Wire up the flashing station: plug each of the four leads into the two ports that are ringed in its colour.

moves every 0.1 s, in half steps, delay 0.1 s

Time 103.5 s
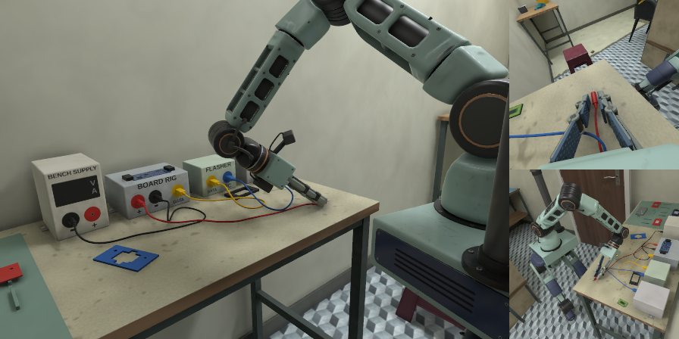C516 R535575456572561532540502408020e540465433

hold
hold
hold
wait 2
R500500500500500500480
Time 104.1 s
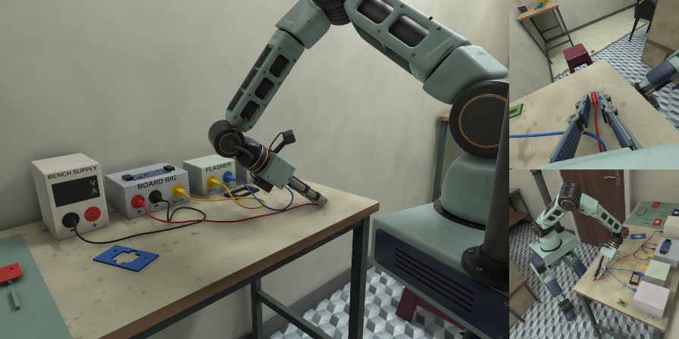C516 R535575456572561532540502408020e540465433

hold
hold
hold
hold
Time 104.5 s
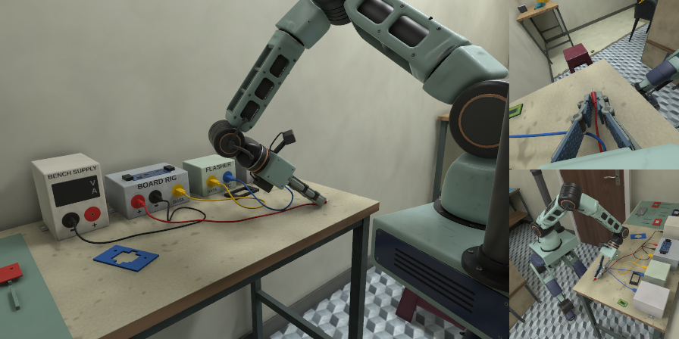C516 R535575456572561532540502408011e540465433

hold
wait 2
R496496499
R492486497
R483470493500494500500
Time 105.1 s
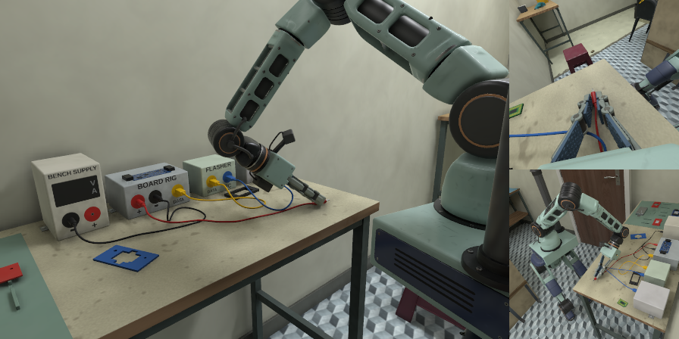C516 R534574456572561532540502408011e540465433

R472450487500486500500
R460436484500476498500
R450428480500468498500
R441430475500464498500
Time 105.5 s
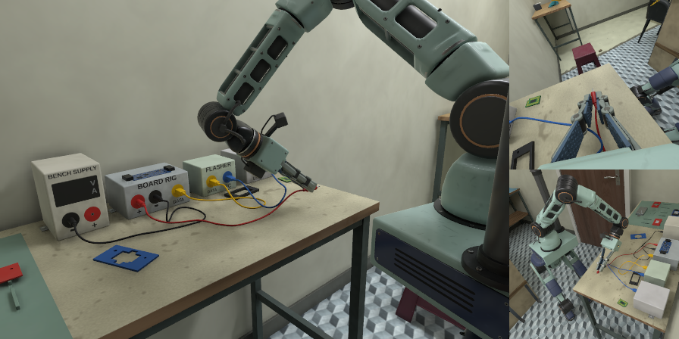C516 R527563453567561542552501414011e541459427

R431438473500464500500e500472462
R425448472500464500500
R420458469500464498500
R414468466502464498500
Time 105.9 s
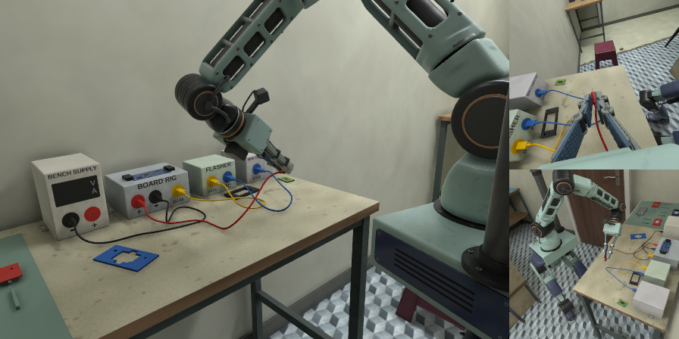C516 R512550447554561558573501432011e541452418

R411478464502464500500
R411488464500462500500e475508480
R408494465500462500500e474512484
R408496465500462500500e473512482
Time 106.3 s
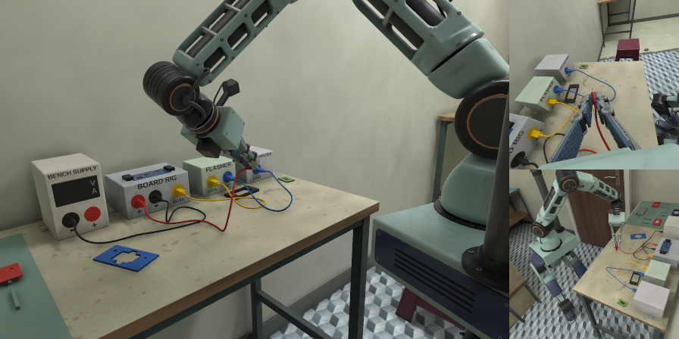C516 R492545439536560571589501454011e535452412

R409496463500464502500e475510480
R409496463500464502500e476510482
R409498463500462500500
R409496463500462500500
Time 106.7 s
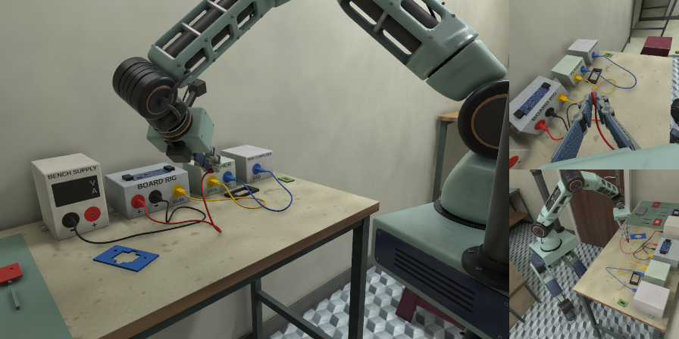C516 R472544431516560578598500480011e529455407

R409496463500462502500
R407496463498462502500
R406496465498462500500
R408498465500462500500
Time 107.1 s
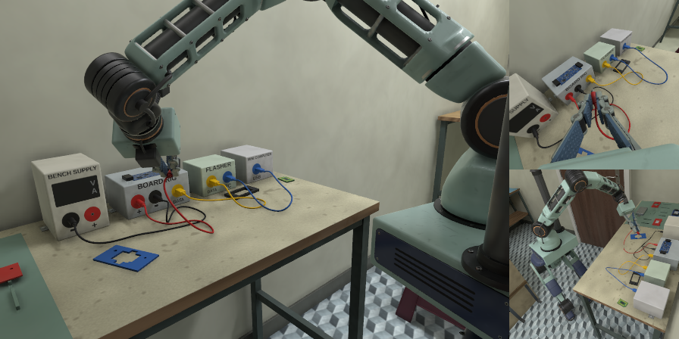C516 R451543423494560579600500508011e524458403

R410500466500462502500e484518496
R408508467500462502500e484522501
R409522474500462502500
R417542485500462502500
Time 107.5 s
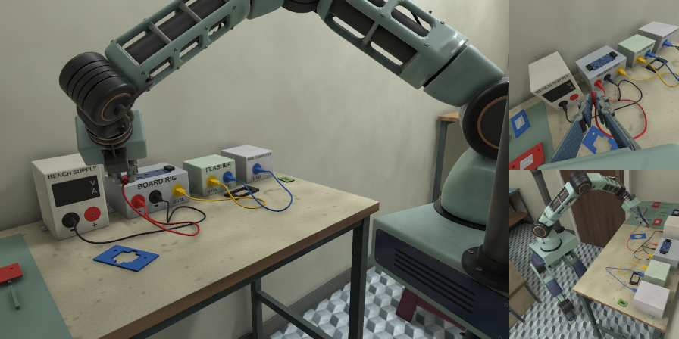C516 R431544416473560575594499534011e519462402

R441566503500462502500
R463580518498464502500
R474578524498468502500
R480566523498478502500
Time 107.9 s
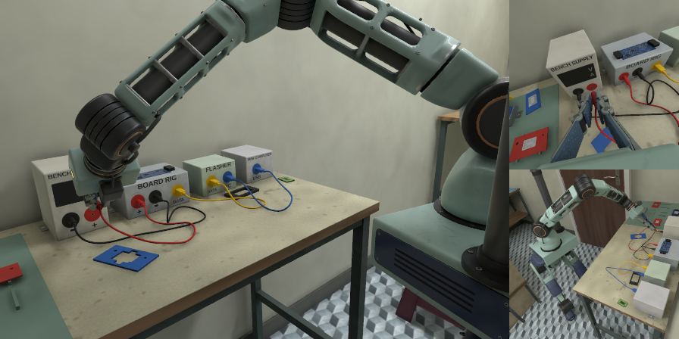C516 R419558417454560565581499558011e516468405

R487546518
R494524513
R499508506500500500500
hold
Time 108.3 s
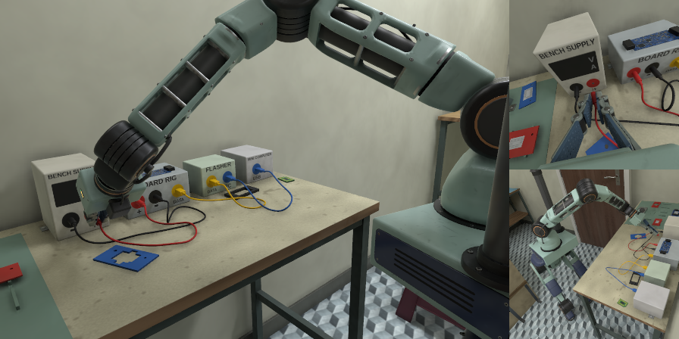C516 R416567420449560561577500564011e515473409

hold
hold
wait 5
R499498504
R499496508
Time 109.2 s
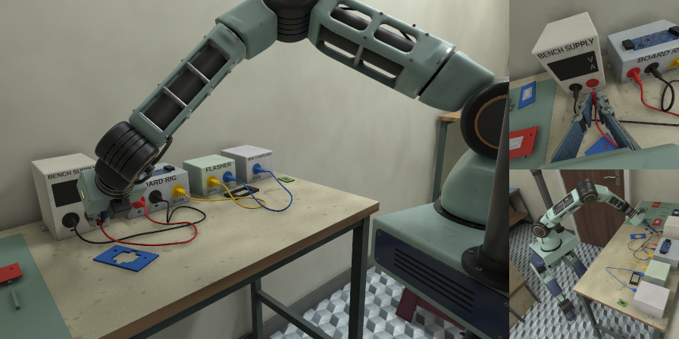C516 R417567420449560561577499564011e515473409

R497496508
R497496506
R495498507
R493500509
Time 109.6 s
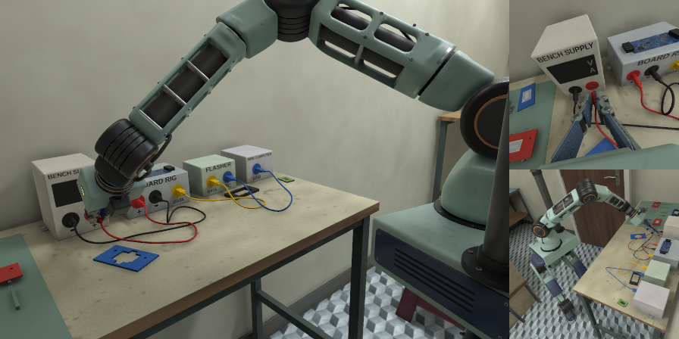C516 R416566422449560562577499564011e516473410

R493502509
R493500509
R490498513
R488498514
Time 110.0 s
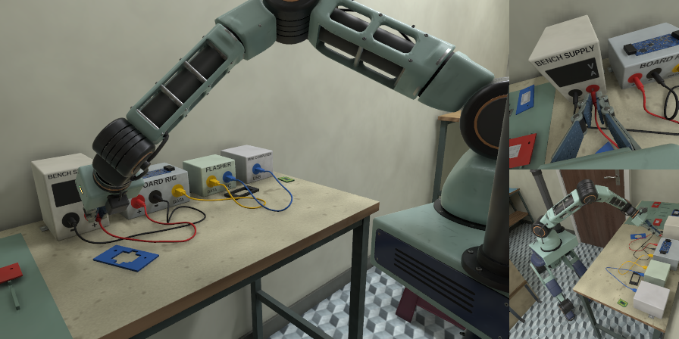C516 R414566424449561561577499564011e515474410

R487498516500500500500
R487496516
R485496518
R485496520
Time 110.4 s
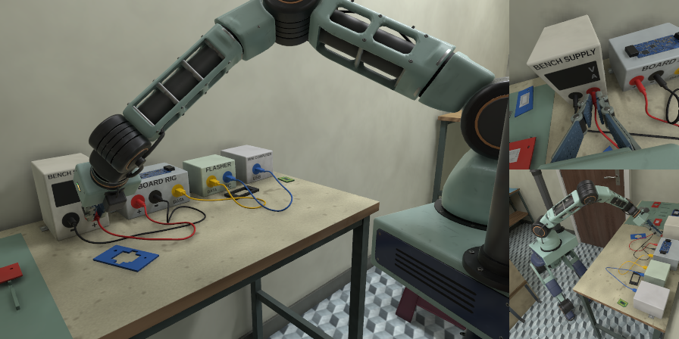C516 R413566425450562561577499564011e515474411

R485494518
R487492516
R492496511
R497498508
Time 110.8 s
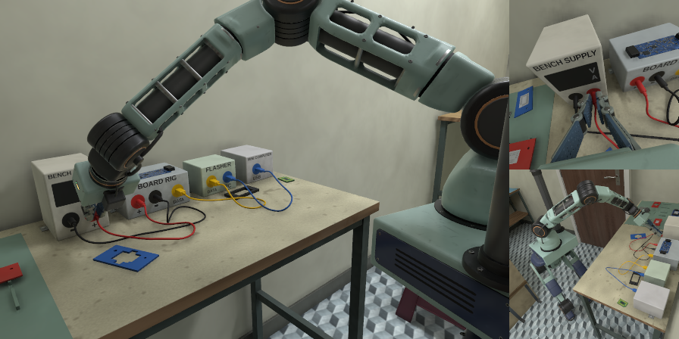C516 R413566426451563561577499564011e515475411

R500500502
R502500500
R502500498
hold
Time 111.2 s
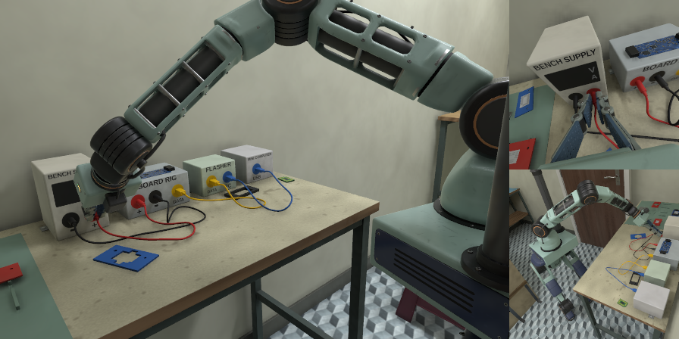C516 R413566426449561561577499564011e515474411

hold
R497498508
R490496513
R487492518
R484488522
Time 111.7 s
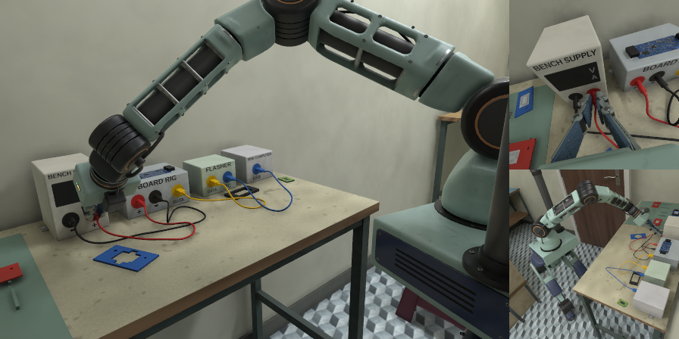C516 R413566426450562561577499564011e515475411

R484490522
R484494522
R485496520
R485498518
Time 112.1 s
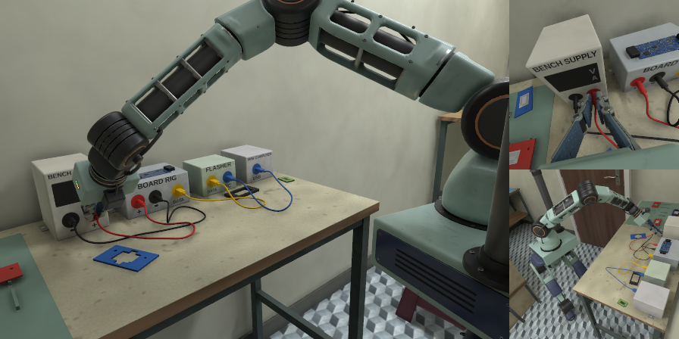C516 R413566426451563560577499564011e515475411

R492498513
R497498506
R502498500
R505500497
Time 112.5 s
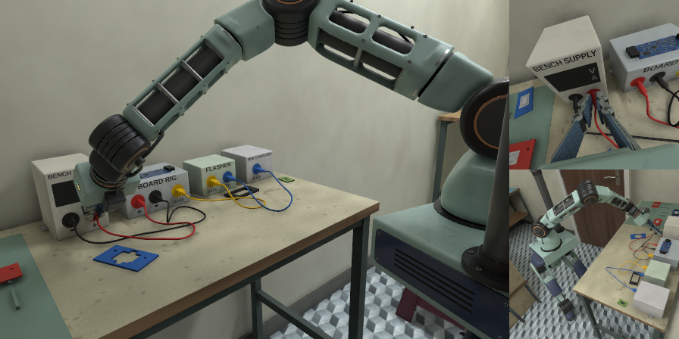C516 R413566426450562561577499564011e515474411

R505500497
hold
hold
R500500500500500500500
hold
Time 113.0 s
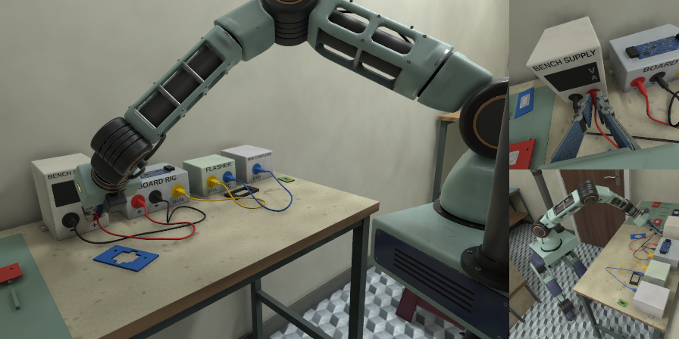C516 R413566426449560561577500564011e515474411

hold
hold
R500498498500500500523
hold
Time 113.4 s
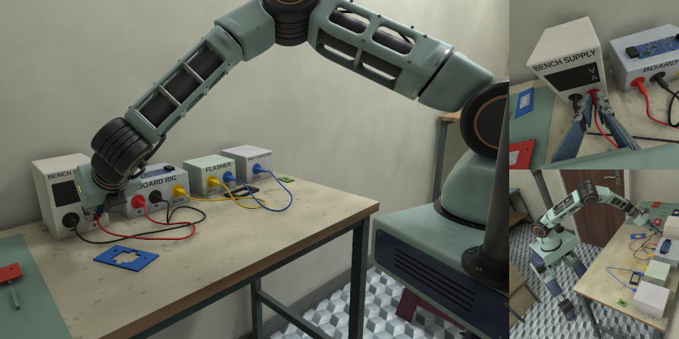C516 R413566426449560561577499564011e515474411

hold
hold
hold
hold
R502496498
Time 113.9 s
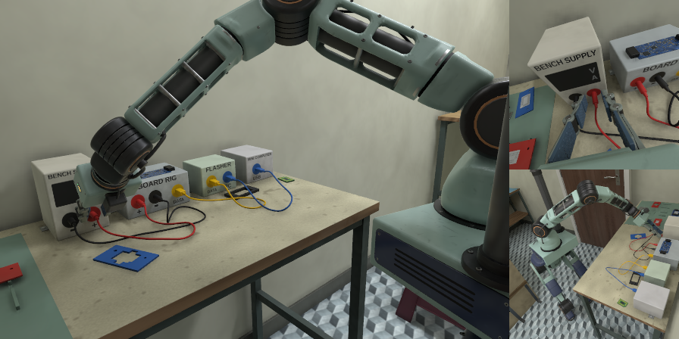C516 R413566426449560561577499564034e515474411

R507488493
R512470486
R520450479
R527434470
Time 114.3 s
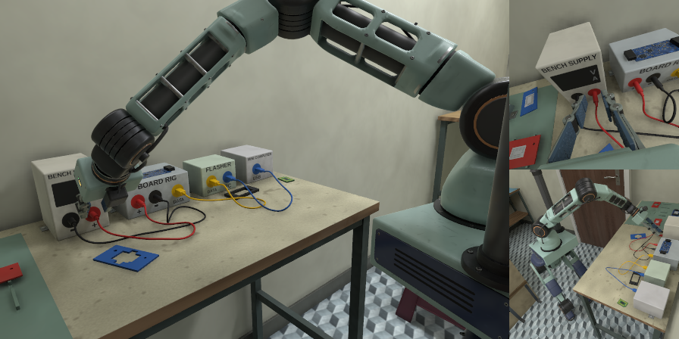C516 R415561423449560561577500564034e516472410

R537426457
R540426452
R538434451500502498500
R533446459
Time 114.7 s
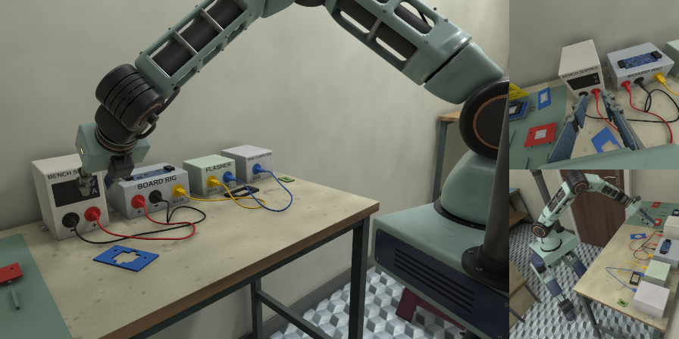C516 R423545414449560561577500564034e524460407

R523464471
R512480486
R505492495
hold
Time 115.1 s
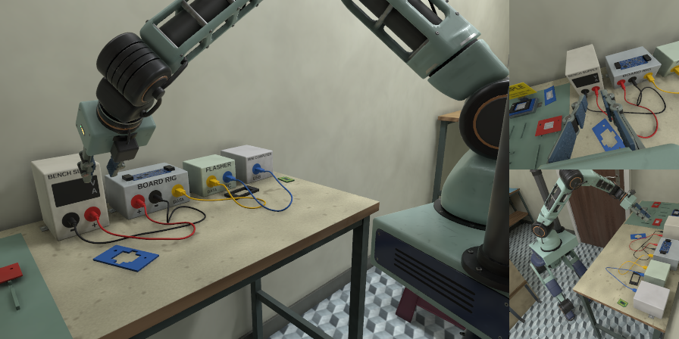C516 R427538409450561562577500564034e529453403

hold
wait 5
R502504510500500500488
R506510525
R515520547
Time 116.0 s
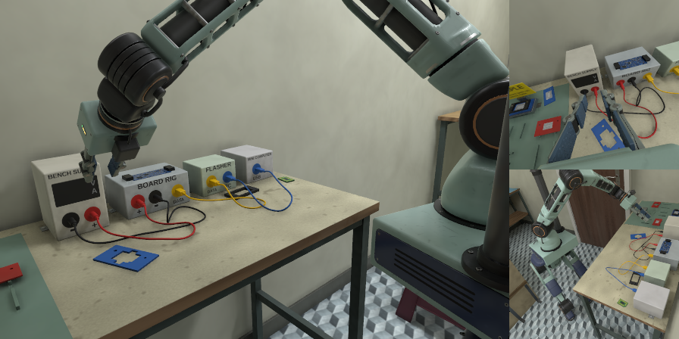C516 R427539410450561562577499564030e529453403

R520530566
R524538581
R525544587498500502500
R521556586
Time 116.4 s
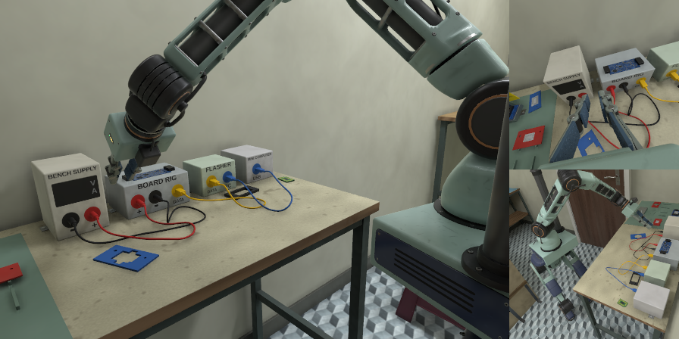C516 R432546425450561562577499563022e532453409

R514564577e499530548
R501572557
R494572538
R491556521
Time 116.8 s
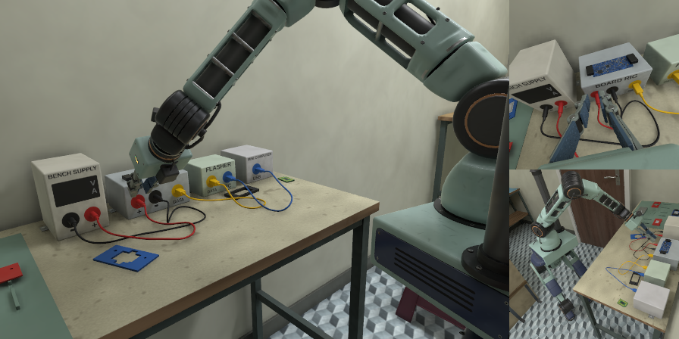C516 R434560440450561561577500564022e532459418

R493532509
R497514504
hold
hold
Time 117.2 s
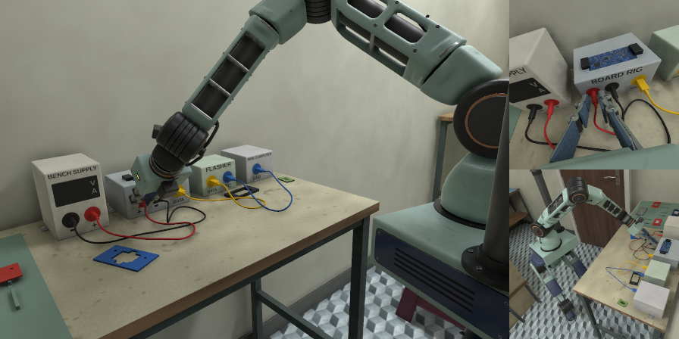C516 R433567442450561561577500564022e528465421

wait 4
R500500500500500500478
hold
hold
hold
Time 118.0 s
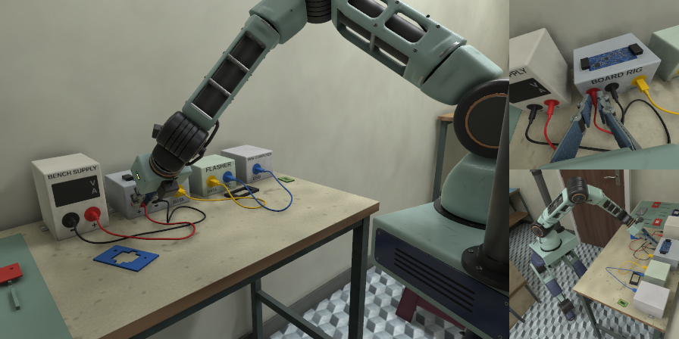C516 R433567442450561561577500564012e529465421

hold
hold
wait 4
R495500503
R490498511
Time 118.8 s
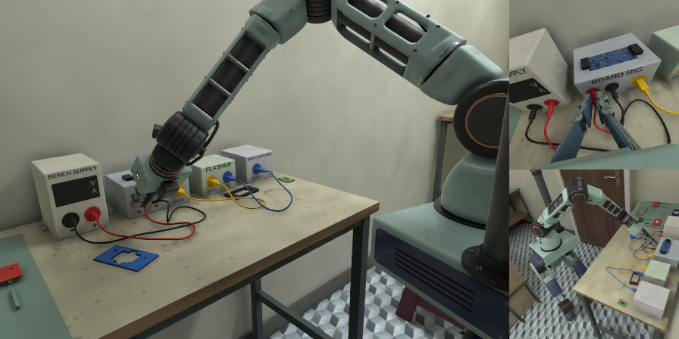C516 R433567442450561561577500564011e529465421

R485496516
R480496521
R480494523
R482492522
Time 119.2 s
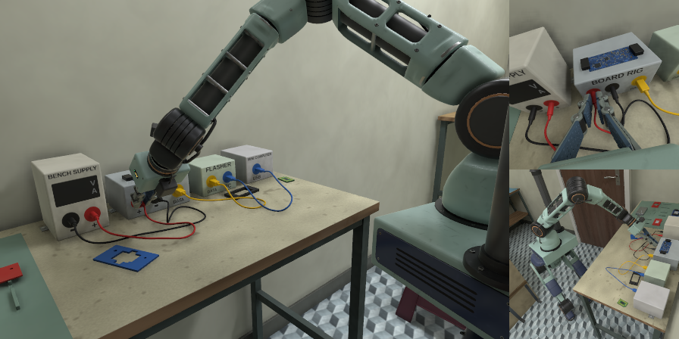C516 R433567443451563560577500563011e528465421

R485492516
R493496509
R497500504
R500500498
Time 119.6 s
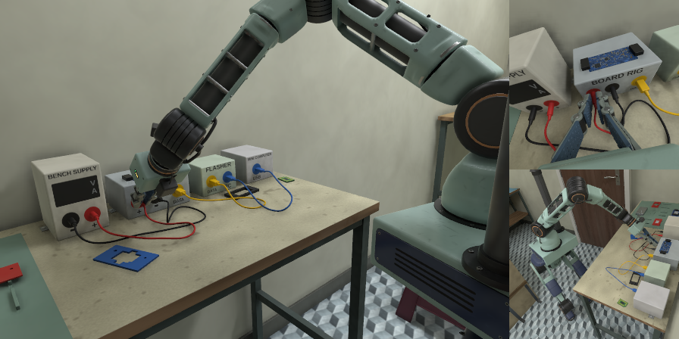C516 R433567443450562560577500563011e529465421

R503500496
hold
hold
hold
R503500496500500500523
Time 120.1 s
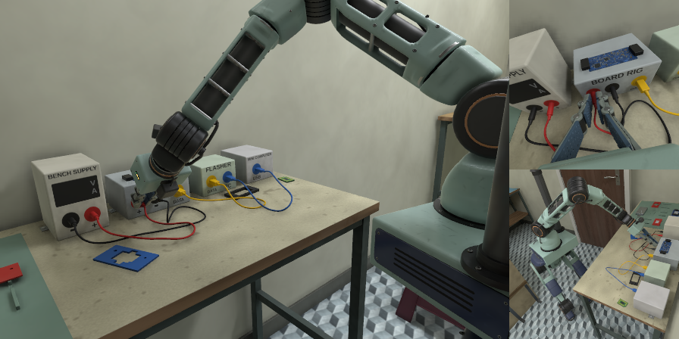C516 R433567443450561561577500564011e528465421

hold
hold
hold
hold
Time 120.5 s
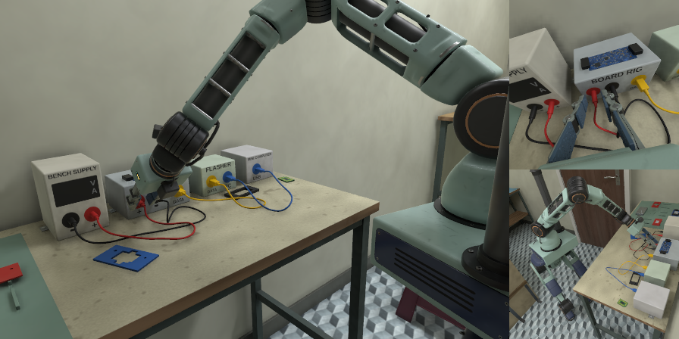C516 R433567442449561561577500564034e528465421

hold
R500494500
R503484496
R510466487
R520446477
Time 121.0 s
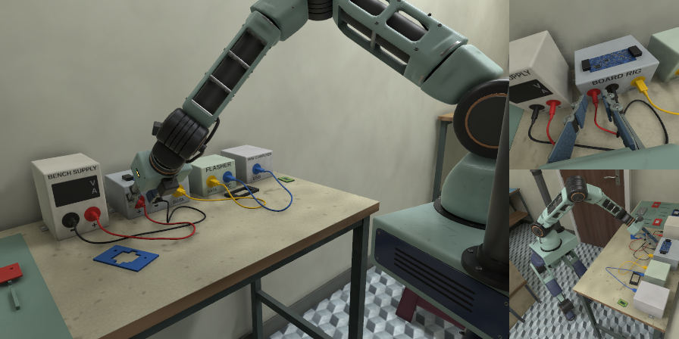C516 R433564441449561561577500564034e529464421

R530430466
R539424456
R542426452
R539436456
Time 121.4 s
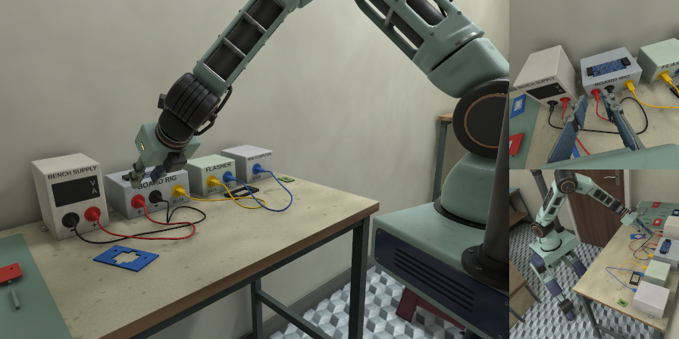C516 R441549433449561561577501564034e537452415

R530452464
R520468475
R510484487
R505494495
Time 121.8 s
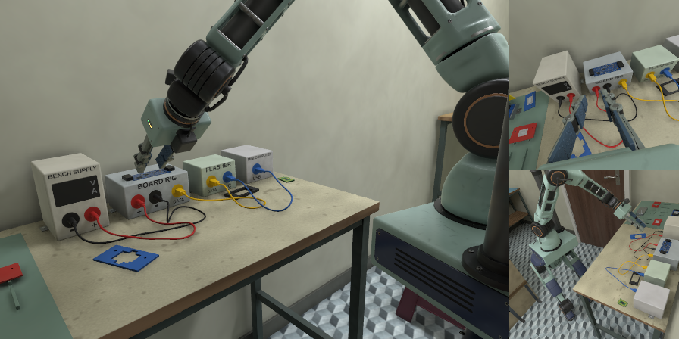C516 R446540426449561561577501564034e545443408

hold
R500500500
hold
hold
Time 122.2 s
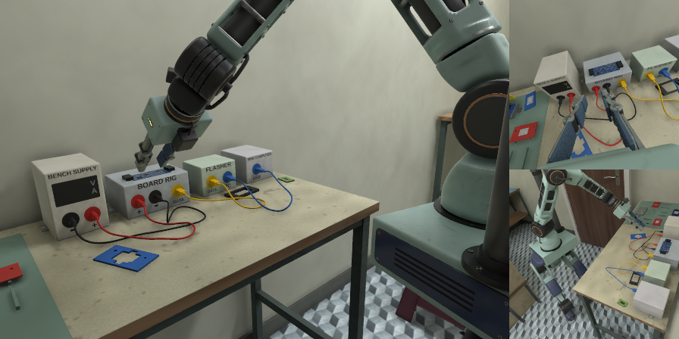C516 R447540426450561561577500563034e546442407

hold
hold
hold
hold
